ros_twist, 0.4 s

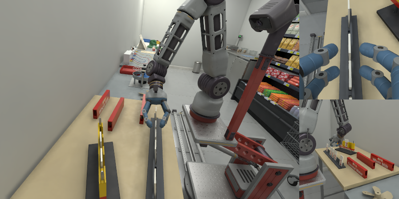R 584 273 143, -7 77 -64, 99 -3 -13, 29, tips 18 -22 147, 18 22 147, -18 22 147, -18 -22 147. Camera 644 769 499, -4 -89 -45, -99 -2 12

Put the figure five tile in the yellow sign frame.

twist: {linear: {x: 0.000, y: 0.002, z: -0.016}, angular: {x: 0.02, y: 0.02, z: 0.00}}
gripper: {position: 0.021}
thumb: {thumb_x: 0.000, thumb_y: 0.013, thumb_z: 0.000}
index: {index_x: 0.000, index_y: -0.013, index_z: 0.000}
middle: {middle_x: 0.000, middle_y: -0.011, middle_z: 0.000}
ring: {ring_x: 0.000, ring_y: 0.011, ring_z: 0.000}
